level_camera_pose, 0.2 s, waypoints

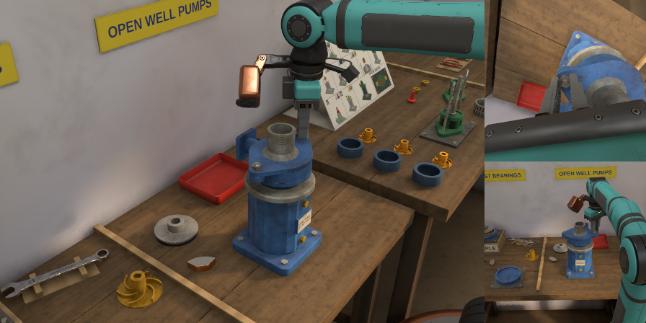R 120 485 903, 0 100 0, -3 0 -100, 16. Camera 1480, 0 53 85, 100 1 0
R530621476500600500497500400016

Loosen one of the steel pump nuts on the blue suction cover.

R530621476500600500554500416000
